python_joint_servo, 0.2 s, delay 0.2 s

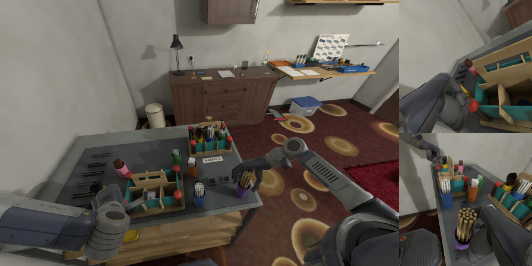R joints 82 63 -92 92 108 -78 -35, 375 -244 98, -39 32 -87, 64 77 0, 62, tips 15 9 124, 24 85 125, 6 86 125, -10 40 66, -21 40 59. L joints 42 93 -129 137 25 -100 137, 372 228 126, 22 14 -97, -84 -48 -26, 0, tips 21 -44 80, 17 -49 125, 6 -44 75, -10 -40 66, -22 -38 60. Torso joints 599. Base. Camera 113 -15 648, 73 -12 -67, -16 -99 0
right.servo_j([1.422, 1.101, -1.597, 1.601, 1.885, -1.354, -0.606])
right.gripper.move(0.062)
right.move_thumb(0.015, 0.009, 0.124)
right.move_index(0.024, 0.085, 0.125)
right.move_middle(0.006, 0.086, 0.125)
right.move_ring(-0.010, 0.040, 0.066)
right.move_little(-0.021, 0.040, 0.059)
left.servo_j([0.732, 1.625, -2.246, 2.389, 0.433, -1.742, 2.388])
left.gripper.move(0.000)
left.move_thumb(0.021, -0.044, 0.080)
left.move_index(0.017, -0.049, 0.125)
left.move_middle(0.006, -0.044, 0.075)
left.move_ring(-0.010, -0.040, 0.066)
left.move_little(-0.022, -0.038, 0.060)
torso.move(0.599)
base.move(0.000, 0.000, 0.000)

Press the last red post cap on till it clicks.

right.servo_j([1.424, 1.103, -1.596, 1.604, 1.887, -1.355, -0.604])
right.move_thumb(0.015, 0.008, 0.124)
left.servo_j([0.752, 1.691, -2.150, 2.424, 0.535, -1.733, 2.348])
left.move_thumb(0.022, -0.045, 0.080)
left.move_index(0.017, -0.048, 0.124)
left.move_ring(-0.010, -0.040, 0.067)
torso.move(0.598)
